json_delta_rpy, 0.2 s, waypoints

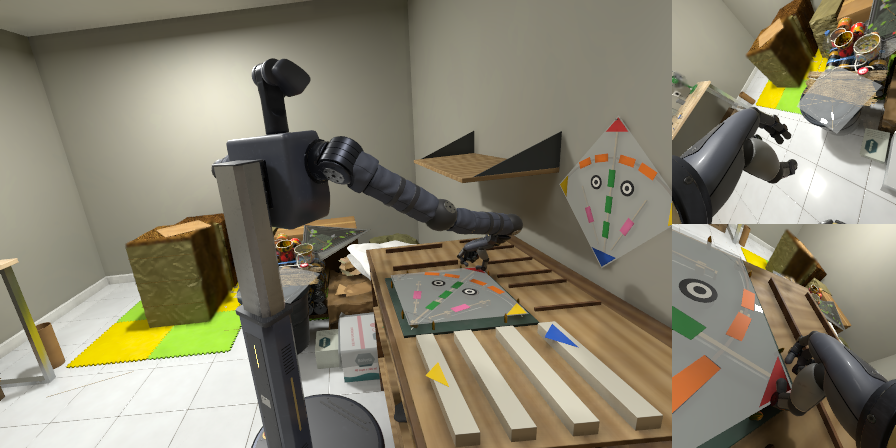R 526 -415 875, 1 10 -99, 8 99 10, 14, tips 17 26 106, 17 68 108, 6 44 74, -10 41 66, -22 39 60. L 400 440 1064, 0 0 -100, 0 -100 0, 33, tips 15 -23 125, 24 -71 126, 6 -71 125, -10 -40 66, -21 -39 59. Base. Camera -640 -823 1427, 71 65 -27, 65 -76 -11

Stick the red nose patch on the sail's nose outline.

{"right": {"position": {"x": -0.4, "y": -0.1, "z": -2.7}, "rotation": {"roll": 0.3, "pitch": 0.2, "yaw": 0.1}, "thumb": {"thumb_x": -0.2, "thumb_y": -0.4, "thumb_z": 0.6}, "index": {"index_x": -0.1, "index_y": 0.1, "index_z": 0.0}, "middle": {"middle_x": 0.0, "middle_y": 0.1, "middle_z": -0.3}, "ring": {"ring_x": 0.0, "ring_y": 0.1, "ring_z": -0.8}, "little": {"little_x": 0.2, "little_y": 0.1, "little_z": 0.5}}, "left": {"position": {"x": 0.0, "y": -0.7, "z": 0.2}, "thumb": {"thumb_x": 0.1, "thumb_y": -0.1, "thumb_z": 0.0}, "index": {"index_x": 0.0, "index_y": 0.1, "index_z": 0.0}, "middle": {"middle_x": 0.0, "middle_y": 0.3, "middle_z": 0.0}, "ring": {"ring_x": -0.1, "ring_y": 0.1, "ring_z": -0.3}, "little": {"little_x": 0.2, "little_y": 0.0, "little_z": 0.0}}}
